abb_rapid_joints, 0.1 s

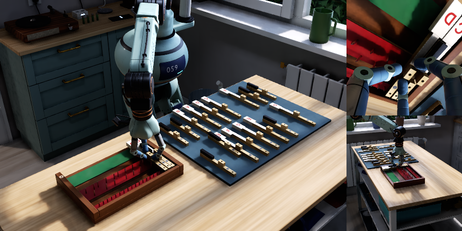R joints 43 72 40 7 67 -138, 496 -459 60, -1 7 -100, -5 100 7, 26, tips 0 -13 144, 24 13 146, -22 9 145. Torso joints 307. Base. Camera 1351 -1066 837, -65 55 -52, 65 76 -1
MoveAbsJ [42.6,72.3,39.6,6.6,67.5,-138.0], vmax, fine, tool0;
g_MoveTo 26.3;
Set_thumb [0.0,-12.8,143.7];
Set_index [23.9,12.6,145.9];
Set_middle [-21.7,9.2,144.8];
Set_torso [307.0];
Set_base [0.0,0.0,0.0];

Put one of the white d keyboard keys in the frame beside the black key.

MoveAbsJ [42.6,72.5,39.3,6.6,67.6,-137.9], vmax, fine, tool0;
g_MoveTo 40.5;
Set_thumb [0.0,-24.8,146.7];
Set_index [21.9,12.6,147.0];
Set_middle [-30.7,19.2,146.8];
